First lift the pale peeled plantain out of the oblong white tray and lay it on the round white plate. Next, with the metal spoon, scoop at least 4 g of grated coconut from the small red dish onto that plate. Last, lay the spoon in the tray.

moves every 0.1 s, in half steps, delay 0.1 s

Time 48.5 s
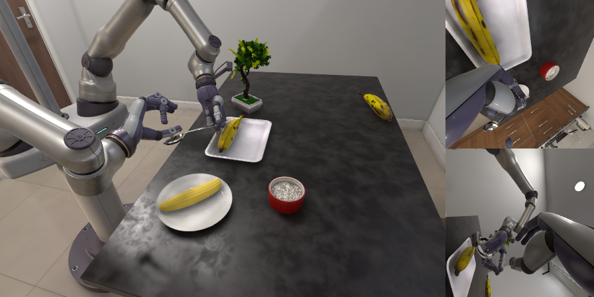C536 R461576391577535553476439575041t516523636i525580638m506580638r489531588 L492592408511497401480402501000t516454636i523442638m505442637r489472570

R464456418499520506500 L538466482513480476500
R463456415497520505500 L542466482514478474500
R467458416497522505500 L541470480515478476500
R469460414494524503500 L539472480513476476500
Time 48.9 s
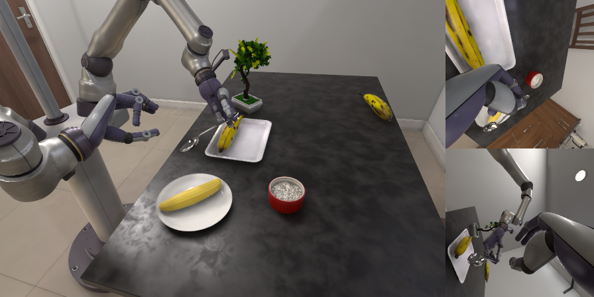C536 R453567373583539540490440579041t516523636i525580638m505580638r489531588 L501586404525504403463408487000t516454636i523442638m505442637r489472570

R475464411494526503500 L541474478513474476500
R487474415493526505500 L541478480513474476500
R502484421493528507500 L543480477511474476500
R523500438495526507500 L543482477511474476500
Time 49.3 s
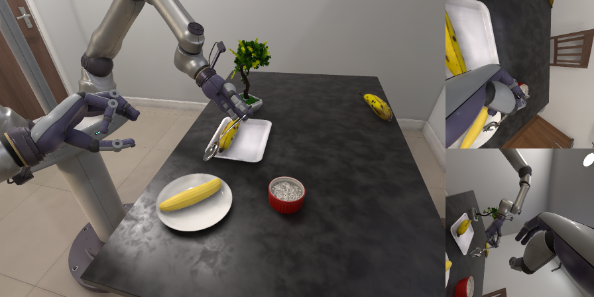C536 R450561353587544520509444582041t516523636i525580638m506580638r489531588 L512581400544506410450418470000t516454636i523442638m506442637r489472570

R542520459495522509500 L541486478511474478500
R561538487497516509500 L541490478513472478500
R570548510499510508500 L539490478515474478500
R566550524499504506500 L537494480517474479500
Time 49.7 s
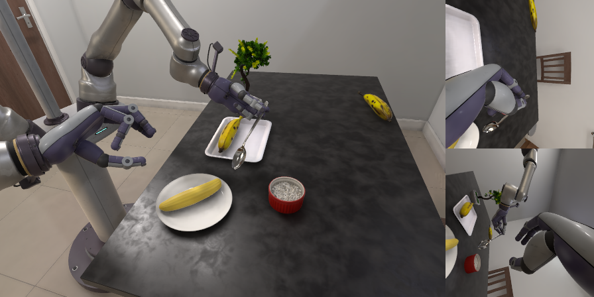C536 R462569348586550509523446581041t516523636i525580638m506580638r489531588 L521578396561506421445432452000t516454636i523442638m505442637r489472570

R555544530499500504500 L537496480517474481500
R540532524 L537498478516472483500
R527520516500500502500 L537500478514472484500
R513510508 L533502479512474486500
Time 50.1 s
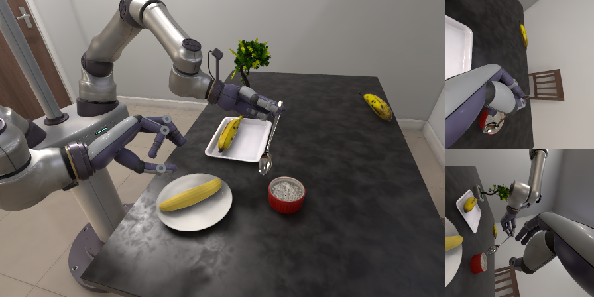C536 R471576353585552509524447581041t516523636i525580638m506580638r489531588 L530577392576506436448446434000t516454636i523442638m505442637r489472570

L528504484508476489500
L518502487505482493500
L511502494503488495500
L506502497
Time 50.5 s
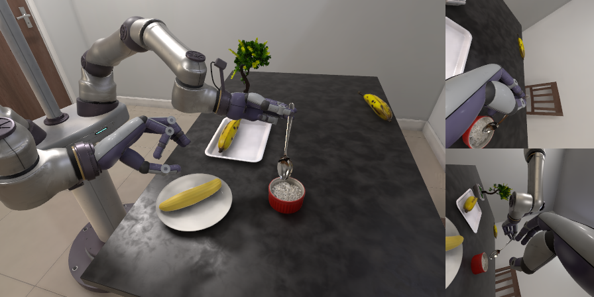C536 R472576353585553509524447581041t516523636i525580638m506580638r489531588 L535578390585504447455453424000t516454636i523442638m506442637r489472570

hold
hold
hold
R495502491500502500500 L504504499
R487502478500506500500 L508514499502502500500
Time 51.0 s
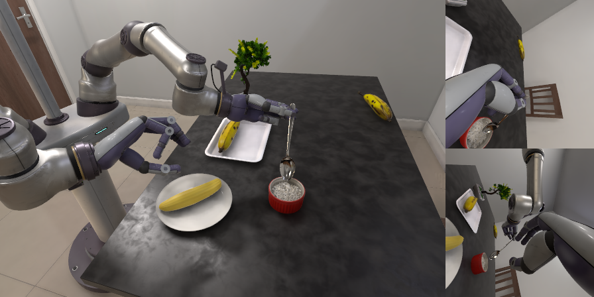C536 R471576353585553509524447581041t516523636i525580638m506580638r489531588 L536578389585504448455453424000t516454636i523442638m505442637r489472570

R478504459502510502500 L508532499502502502500
R472506446502512502500 L506546499502502502500
R463512431503514504500 L504550499500502500500
R458512421503516504500 L503546504494500501500
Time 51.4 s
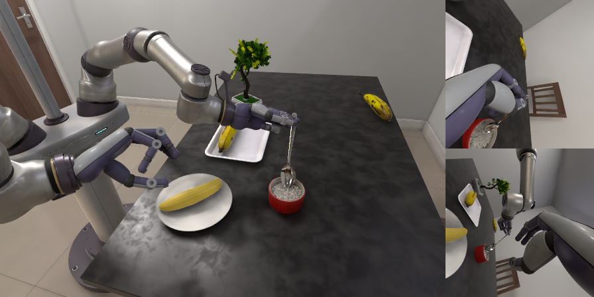C536 R465578341584554502532446578041t516523636i525580638m505580638r489531588 L537587389584505446454454424000t516454636i523442638m505442637r489472570

R455512416501518504500 L499542506490498503500i498520491m500513493
R455510416501520504500 L499536508487494506500
R457512415502520502500 L497534509481490507500
R457512417502518502500 L496530511477488509500
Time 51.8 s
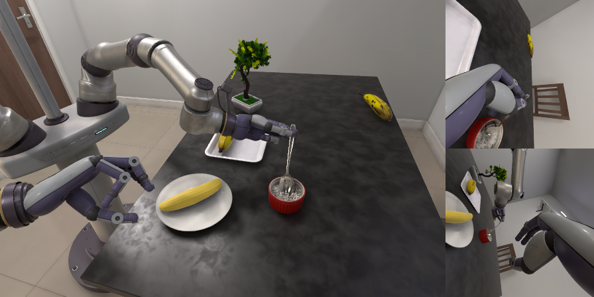C536 R455581322583556491544446571041t516523636i525580638m505580638r489531588 L537595391587502450460444428000t517454636i523442638m505443637r489472570

R463510427503516504500 L496526511475486510500
R468508438501514504500 L493526509475486510500
R477508455500512502500 L491528507475486512500
R484504472 L491528507475486512500
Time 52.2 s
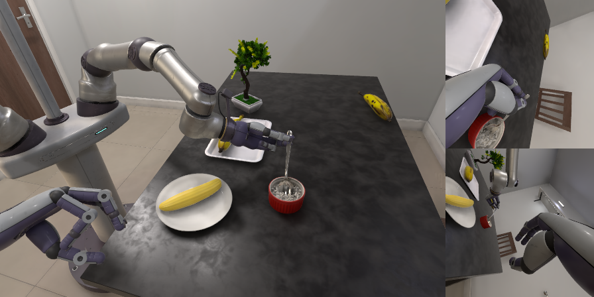C536 R448583308580557483553446566041t516523636i525580638m506580638r489531588 L536601394591501459472428436000t517454636i523442638m506443637r489472570

R494502487500504500500 L493526505477486509500
L493522507479488509500
R500500500500500500500 L493518509481490509500
L494516511481490509500
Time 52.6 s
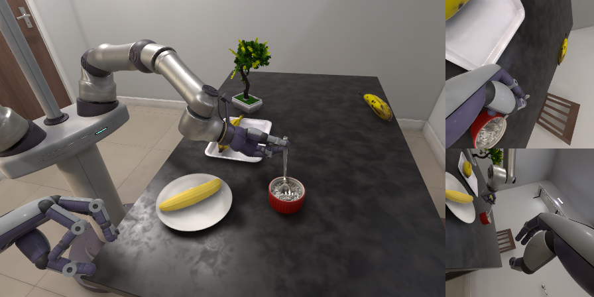C536 R447583306580557482554446565041t516523636i525580638m506580638r489531588 L534606396595502468483417446000t517454636i523442638m506443637r489472570

L494516511481490509500
L494516513483492507500
L492514513483492507500
L490510514481490509500
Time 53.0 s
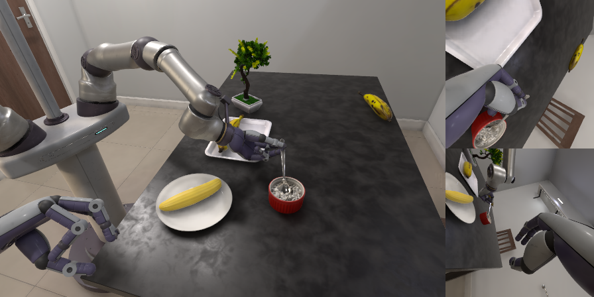C536 R447583306580558482554446565041t516523636i525580638m505580638r489531588 L532610399597503474492410457000t517454636i523442638m506443637r489472570

L490508514479488511500
L490508514477488511500
L490506514473490510500
L490506514469490509500t504471486i498521490
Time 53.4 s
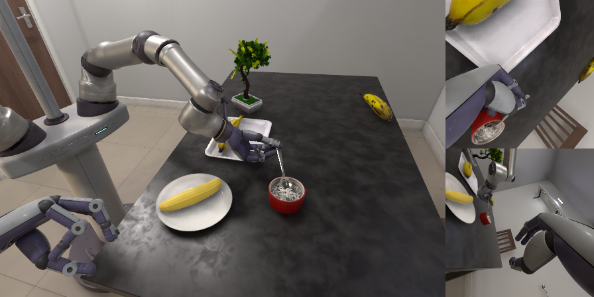C536 R447583306580558482554446565041t516523636i525580638m506580638r489531588 L530612402598507482502403474000t516454636i523442638m506442637r489472570

L492504511467492507500
L495502509464496505500
L499500506464498501500
L499502506464500499500
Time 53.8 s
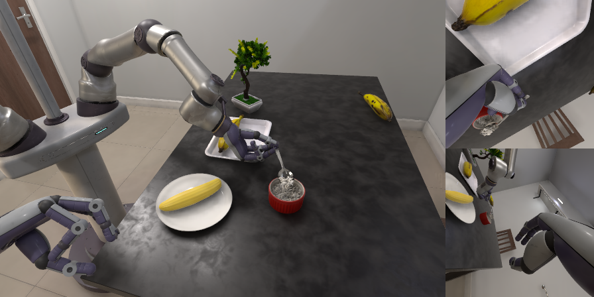C536 R447583306580558482554446565041t516523636i525580638m505580638r489531588 L529612404599506485506400500000t516455636i523443638m506442637r489472570

L501502504464500499500
L503500504465500499500
L500502500474502500500
L500502500482500501500
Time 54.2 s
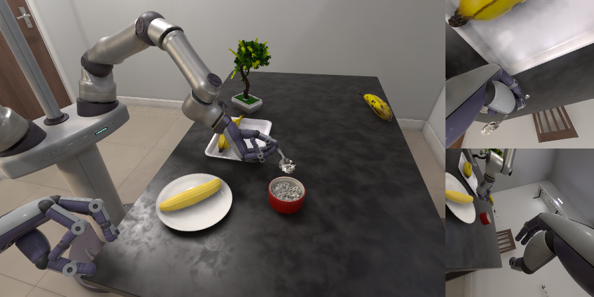C536 R447583306580558482554446565041t516523636i525580638m505580638r489531588 L529612405599501484505403525000t516455636i523443638m505442637r489472570

L500502500490500499500
hold
L500500500500500500500
hold
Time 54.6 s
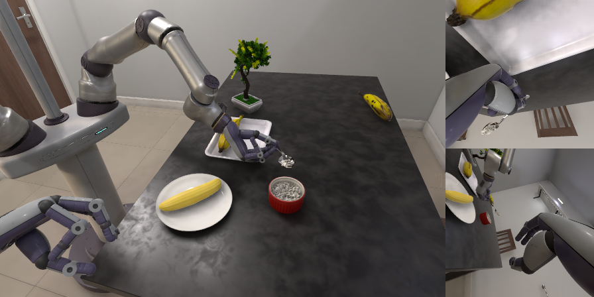C536 R447583306580558482554446565041t516523636i525580638m505580638r489531588 L529613405599501484505404529000t516455636i523443638m506442637r489472570

hold
hold
hold
hold
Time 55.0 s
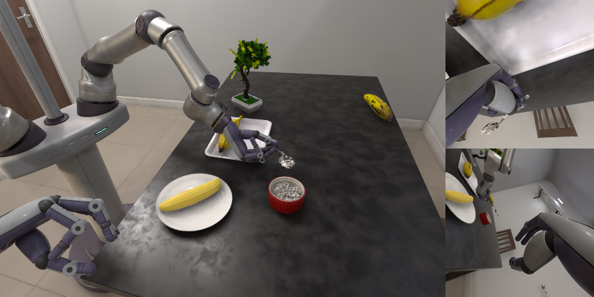C536 R447583306580558482554446565041t516523636i525580638m505580638r489531588 L529613405599501484505404529000t516455636i523443638m506442637r489472570

L494492503500502500500
L484486504500504500500
L473476508502508500500
L463468510502512500500
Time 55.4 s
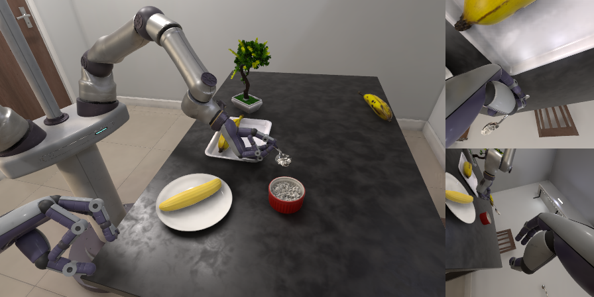C536 R447583306580558482554446565041t516523636i525580638m506580638r489531588 L526610406598501480506404528000t516455636i523443638m506442637r489472570

L451464513502516500500
L442466517502518500500
L436470520504520499500
L432480518504522499500
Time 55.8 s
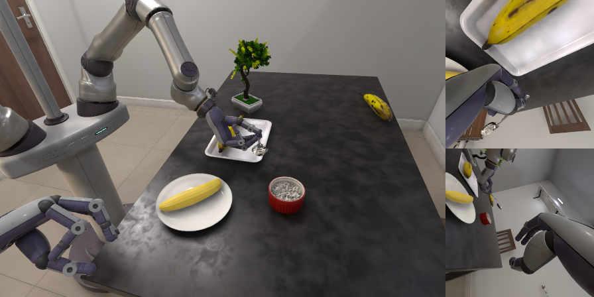C536 R447583306580558482554446565041t516523636i525580638m505580638r489531588 L513602409594501467510404524000t516455636i523443638m506442637r489472570

L432492520504522499500
L432502520504522499500
L432512520504522497500
L434524518504520497500
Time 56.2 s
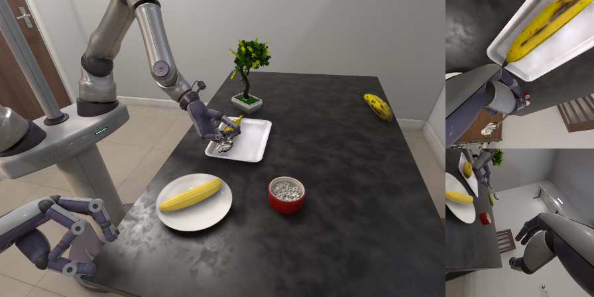C536 R447583306580557482554446565041t516523636i525580638m506580638r489531588 L498603413587502451513403520000t516455636i523443638m505442637r489472570

L440532515504520499500
L444536514504518499500
L456532515508514497500
L467524509515512492500
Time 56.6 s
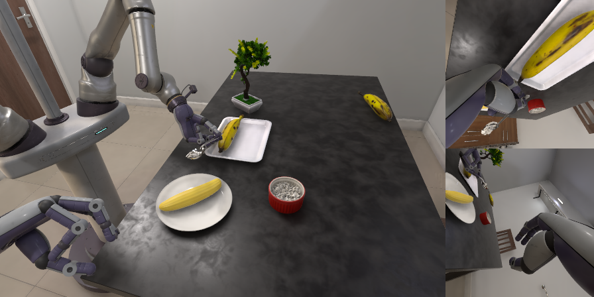C536 R447583306580558482554446565041t516523636i525580638m505580638r489531588 L485610416580503440514402514000t516455636i523443638m505442637r489472570

L481514505523506489500
L488504502528502486500
L496494501530500485500
L498488498532500485500
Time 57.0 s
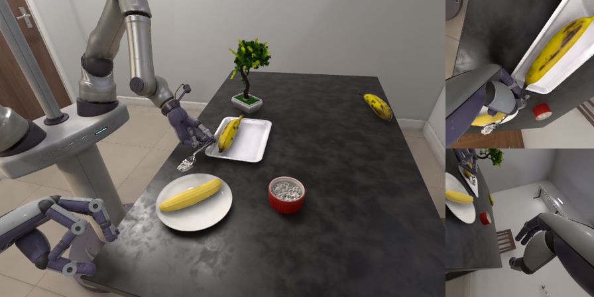C536 R447583306580558482554446565041t516523636i525580638m505580638r489531588 L482611416578507438504400494000t516455636i523443638m505442637r489472570

L497484496534500483500
L497482494534500481500
L497480492531500479500
L496476486531502479500
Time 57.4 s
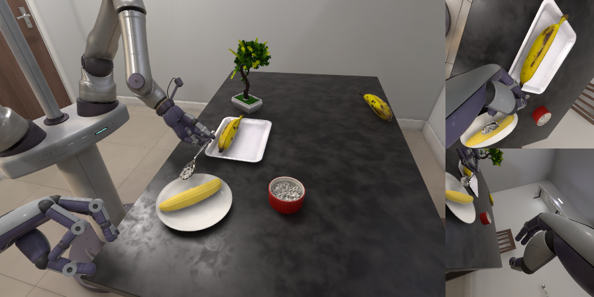C536 R447583306580558482554446565041t516523636i525580638m505580638r489531588 L482607415579511440489405469000t516455636i523443638m505442637r489472570

L493470483531504477500
L491468481529504477500
L489466477527506476500
L490466475527508476500
